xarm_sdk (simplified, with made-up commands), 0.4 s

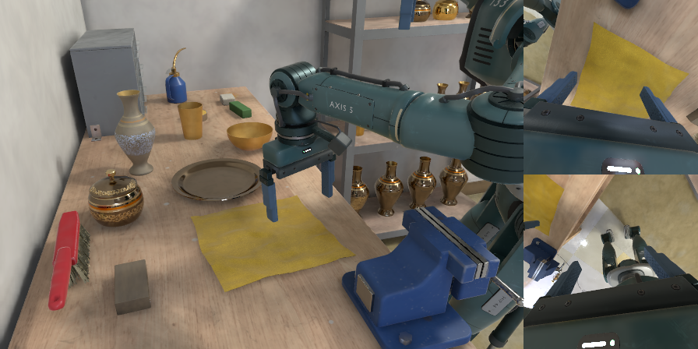R 283 56 362, 0 0 -100, 0 -100 0, 110. L 407 387 95, -5 -6 -100, 59 80 -7, 110. Camera 232 1009 466, 33 -83 -44, -93 -36 -2
right.set_servo_cartesian([283.2, 55.6, 361.9, 180.0, 0.0, 0.0])
right.set_gripper_position(850)
left.set_servo_cartesian([406.7, 386.9, 95.0, -175.8, -0.2, 143.6])
left.set_gripper_position(850)

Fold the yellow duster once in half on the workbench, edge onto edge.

right.set_servo_cartesian([283.0, 55.5, 362.0, 180.0, 0.0, 0.0])
left.set_servo_cartesian([428.6, 345.5, 84.2, -179.4, -0.1, 132.9])
